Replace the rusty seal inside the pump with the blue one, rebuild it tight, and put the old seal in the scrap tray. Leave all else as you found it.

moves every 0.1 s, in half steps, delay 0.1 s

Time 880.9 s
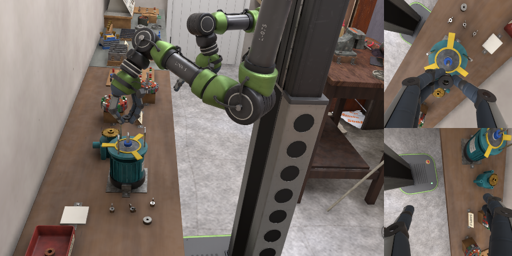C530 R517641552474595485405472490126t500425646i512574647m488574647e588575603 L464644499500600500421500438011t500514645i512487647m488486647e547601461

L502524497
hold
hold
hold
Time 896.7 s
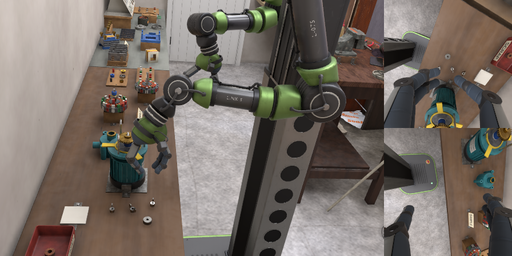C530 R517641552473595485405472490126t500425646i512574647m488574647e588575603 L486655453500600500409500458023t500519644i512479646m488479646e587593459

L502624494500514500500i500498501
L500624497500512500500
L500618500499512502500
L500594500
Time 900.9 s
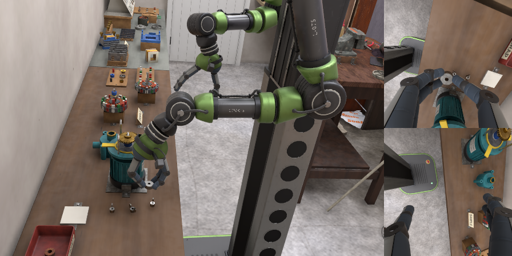C530 R517641552474595485405472490126t500425646i512574647m488574647e588575603 L486661452499600500405499468015t500516644i512485647m488483647e588592462

L481396540
L468416566
L459444589
L451468603
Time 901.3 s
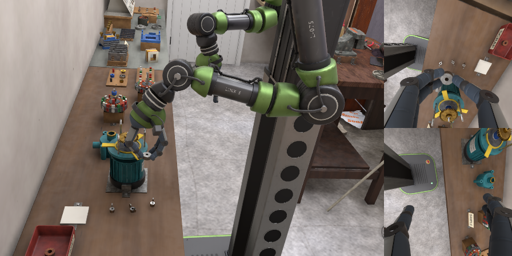C530 R517641552473595485405472490126t500425646i512574647m488574647e588575603 L483643460499600500405499468015t500516644i512485647m488483647e586593457

L449488609
L447496612
L448500610i500510496m500511496
L449502609
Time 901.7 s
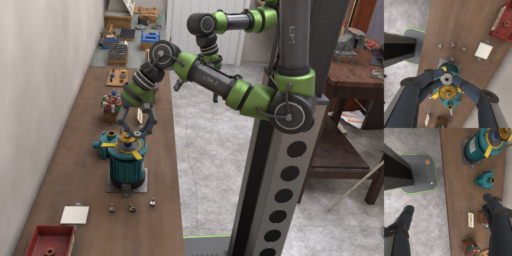C530 R517641552474595485405472490126t500425646i512574647m488574647e588575603 L473640480499600500405499468015t500516644i512485647m488484647e571598451

L456512596
L464522578
L479532547
L492532521
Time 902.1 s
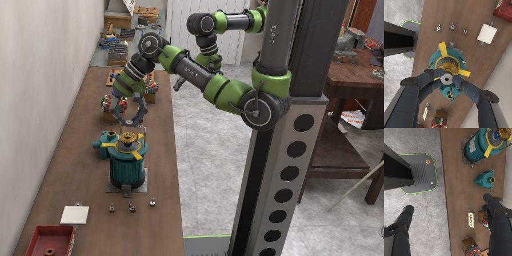C530 R517641552474595485405472490126t500425646i512574647m488574647e588575603 L466643496500600500405500468015t500516644i512485646m488484647e555601456

L499522504
L502510497
hold
hold
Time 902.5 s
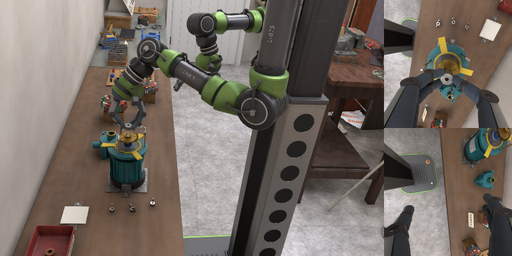C530 R517641552474595485405472490126t500425646i512574647m488574647e588575603 L465647498500600500405500468015t500516644i512485646m488484647e554601457

hold
L498508499
L500516497
L500518497
L501514498
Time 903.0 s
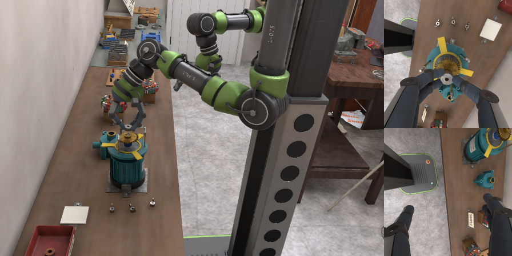C530 R517641552474595485405472490126t500425646i512574647m488574647e588575603 L465648498500600500405500468015t500516644i512485646m488484647e554601457

L501510498
L501510498
hold
hold
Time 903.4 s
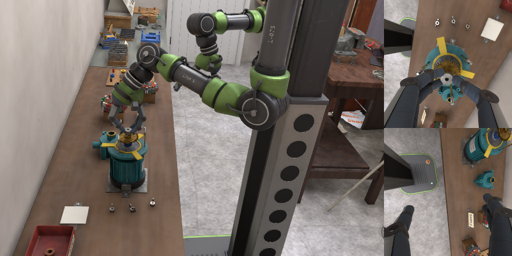C530 R517641552474595485405472490126t500425646i512574647m488574647e588575603 L465650498500600500405500468015t500516644i512485646m488484647e554601456

hold
L500502500
L500504500
L500506500
L501506498
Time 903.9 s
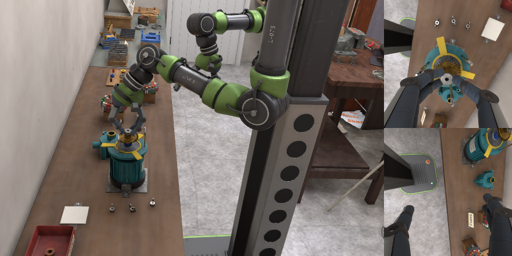C530 R517641552474595485405472490126t500425646i512574647m488574647e588575603 L465651498500600500405500468015t500516644i512485646m488484647e554601456

L501504498t500490497
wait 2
Lt500495498i500505498m500505498
L500496497t500499500i500500501m500500501
L501482498t500501500i500498500m500498500
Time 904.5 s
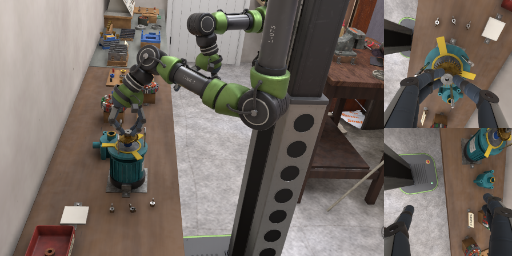C530 R517641552474595485405472490126t500425646i512574647m488574647e588575603 L465652498500600500405500468016t500517645i512485646m488484646e554601456

L501464498t500502500i500497500m500497500
L500452500t500504499i500497499m500497499
L502452501t500509500i500490500m500492500
L506464502499500502500t500517500i500483500m500484500
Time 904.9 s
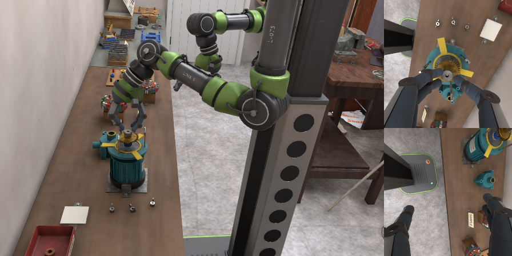C530 R517641552474595485405472490126t500425646i512574647m488574647e588575603 L465647497500600500405500468021t500520645i512482646m488481646e554601456

L509476501498500503500t500523500i500476500m500477500
L510486503497500505500t500526500i500473500m500474500
L512494504498500506500t500519500i500480500m500480500
L512498504
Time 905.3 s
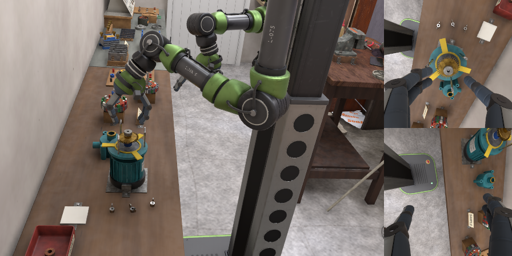C530 R517641552474595485405472490126t500425646i512574647m488574647e588575603 L466642498498600499405498468068t500543645i512459647m488459647e554601456

L510500503499500504500t500504500
L509500501
L509500501498500503500
L508500503498500503500
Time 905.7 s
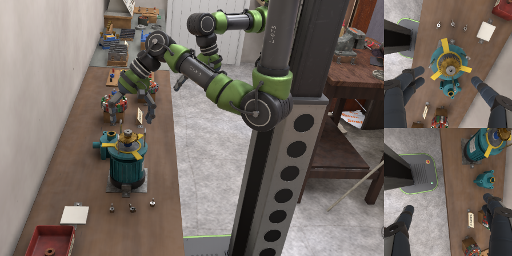C530 R517641552474595485405472490126t500425646i512574647m488574647e588575603 L468641499495600499405495468089t500554645i512448647m488447647e556600455

L508500503499500504500
L508500503
L509500501499500504500
L509498501
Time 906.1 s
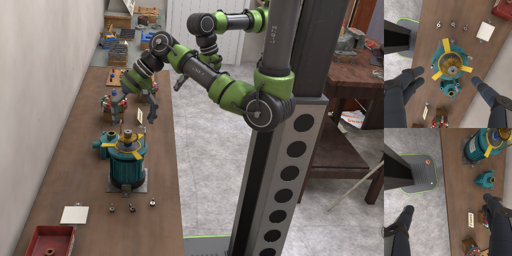C530 R517641552474595485405472490126t500425646i512574647m488574647e588575603 L469641499493600498405493468089t500554645i512448647m488447647e557600453

L510500503498500503500
L510500503498500503500
L512502504498500506500
L510506503498500506500
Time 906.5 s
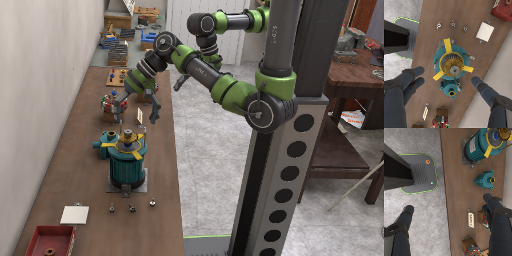C530 R517641552474595485405472490126t500425646i512574647m488574647e588575603 L471641500491599497406490469089t500554645i512448647m488447647e558600452

L512512504
L509526501499500504500
L504540501
L503548500
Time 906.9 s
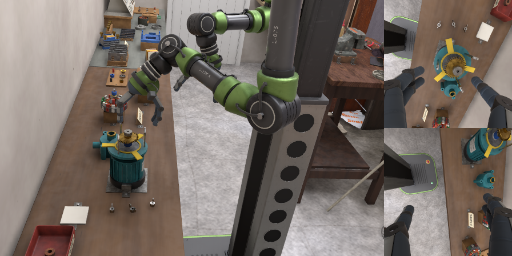C530 R517641552474595485405472490126t500425646i512574647m488574647e588575603 L473644500487599496406486469090t500554645i512448647m488447647e559600450

L500548500
L501544498
L501538498
L501524498
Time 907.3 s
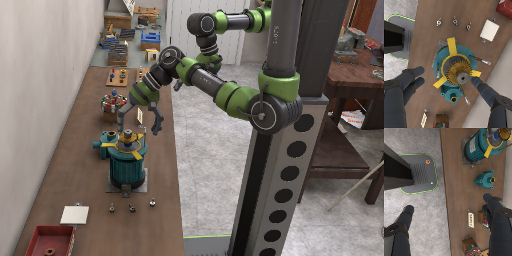C530 R517641552474595485405472490126t500425646i512574647m488574647e588575603 L473652500487599495406486469090t500554645i512448647m488447647e560600450

L500510500
hold
hold
hold
L507500515
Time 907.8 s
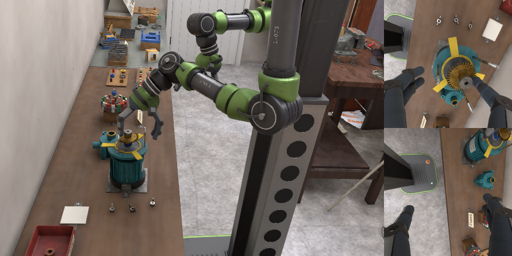C530 R517641552474595485405472490126t500425646i512574647m488574647e588575603 L473655500487599496406486469090t500554645i512448647m488447647e560600450

L515500528
L520500534
L525500527
L528498515t500496501
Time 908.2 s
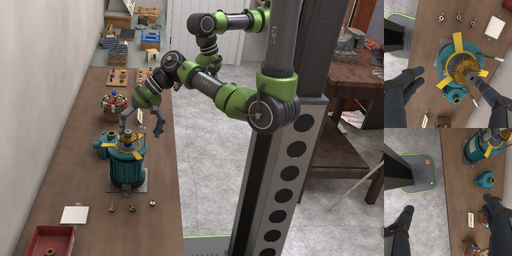C530 R517641552474595485405472490126t500425646i512574647m488574647e588575603 L474655504486599496406486469093t500558645i512448647m488447647e558600450

L532498503t500495501
L533500489t500494501
L532500476t500493501
L525502461498498499500
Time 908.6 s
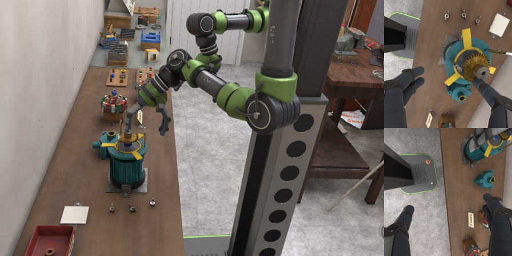C530 R517641552474595485405472490126t500425646i512574647m488574647e588575603 L479655507486599496406486470091t500556645i512448647m488447647e559600448

L515504452
L500504456t500502500
L486502465t500504500
L475500477t500506499
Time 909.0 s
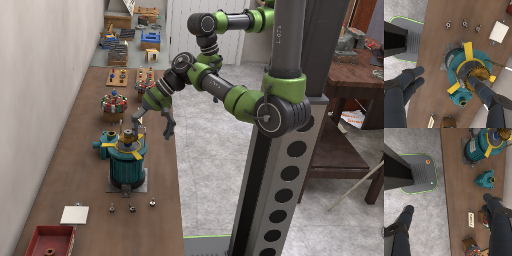C530 R517641552473595485405472490126t500425646i512574647m488574647e588575603 L482655501487599495406486470083t500548646i512448647m488447647e563598444

L468500490t500508499
L467498506t500508499
L467498518t500508499
L475498531
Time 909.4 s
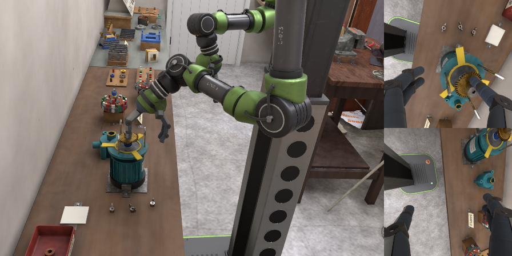C530 R517641551473595485405472490126t500425646i512574647m488574647e588575603 L478656498487599495406486469088t500552646i512448647m488447647e563599446

L485498538
L498498538t500499500
L510498534t500497500
L521500522t500496501
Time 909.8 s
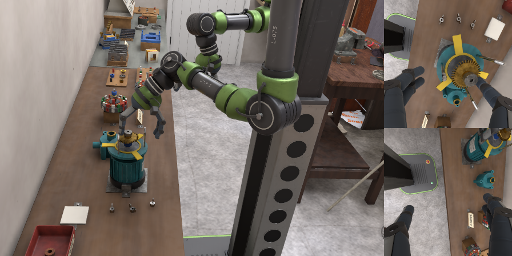C530 R517641552474595485405472490126t500425646i512574647m488574647e588575603 L474655503487599495406486469095t500560645i512448647m488447647e559600450

L529500511t500495501
L531500498t500494501
L532500483t500494501
L526500470t500494501
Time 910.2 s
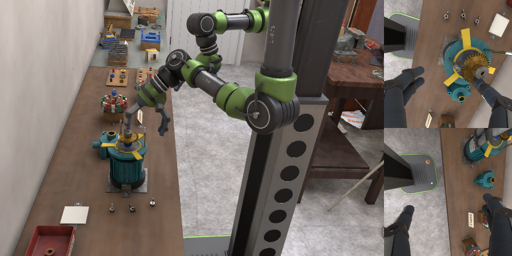C530 R517641552474595485405472490126t500425646i512574647m488574647e588575603 L478655507486599496406486470093t500557645i512448647m488447647e558600449

L522502459
L510504451
L496502458t500503500
L480502469t500505499
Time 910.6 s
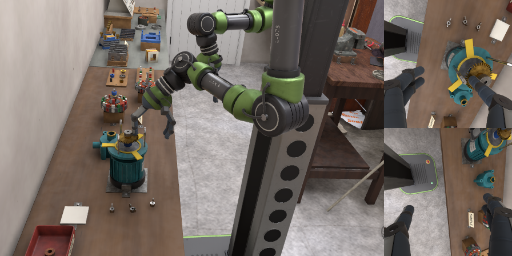C530 R517641552473595485405472490126t500425646i512574647m488574647e588575603 L482655502486599495406486470084t500548646i512448647m488447647e562599444

L471500482t500507499
L468500497t500506499
L467498511t500506499
L472498522t500505499
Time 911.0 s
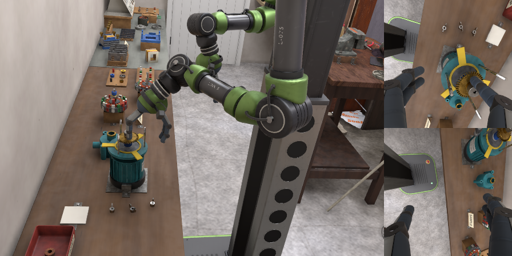C530 R517641551473595485405472490126t500425646i512574647m488574647e588575603 L479656497487599495406486469087t500552646i512448647m488447647e564599445

L478498534t500504500
L489498539
L502500538t500498501
L515500530t500496501
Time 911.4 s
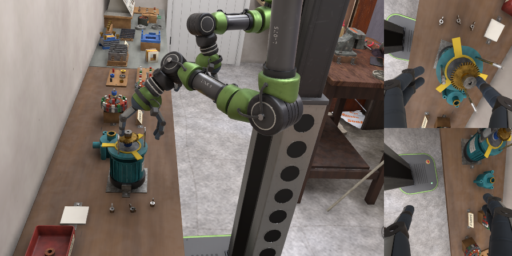C530 R517641551474595485405472490126t500425646i512574647m488574647e588575603 L474656502487599495406486468095t500560645i512448647m488447647e559600449

L523500519t500495500
L530500506t500495500
L532500493t500494500
L530500479t500495501
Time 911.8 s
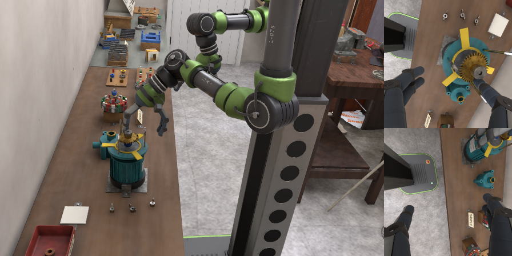C530 R517641552474595485405472490126t500425646i512574647m488574647e588575603 L477656507486599495406486469093t500557645i512448647m488447647e558600450

L526502467t500495501
L519502457
L509504450
L491502457t500504500
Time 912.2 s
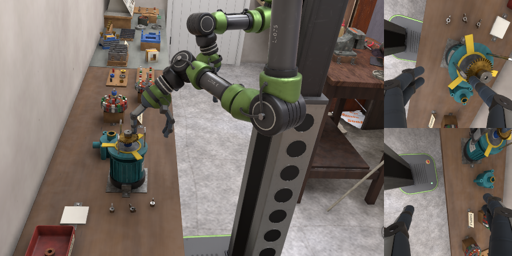C530 R517641552474595485405472490126t500425646i512574647m488574647e588575603 L482655504486599495405486471084t500549646i512448647m488447647e561599445

L478502469t500506500
L470500486t500507499
L467500501t500506499
L470498515t500505499
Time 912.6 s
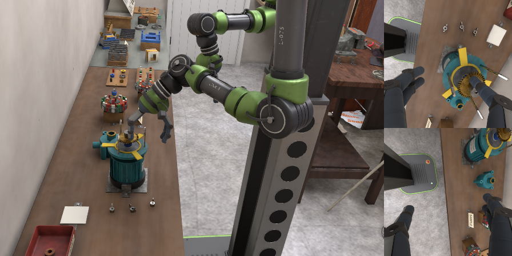C530 R517641551473595485405472490126t500425646i512574647m488574647e588575603 L480656498487599496406486469087t500552646i512448647m488447647e564598445

L473498527
L482498536
L494500540
L507500535t500497500
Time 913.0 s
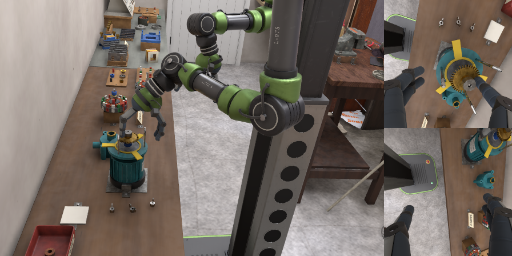C530 R517641551474595485405472490126t500425646i512574647m488574647e588575603 L475656500487599495406486468094t500558645i512448647m488447647e560600449

L519500528t500496501
L527500514t500495501
L530500502t500495501
L531500488t500494501
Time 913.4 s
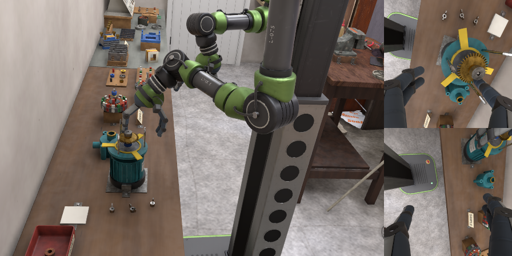C530 R517641552474595485405472490126t500425646i512574647m488574647e588575603 L476656507487599495406486469094t500558645i512448647m488447647e558600450

L530500475
L524502463t500495500
L516504453t500497500
L503504451
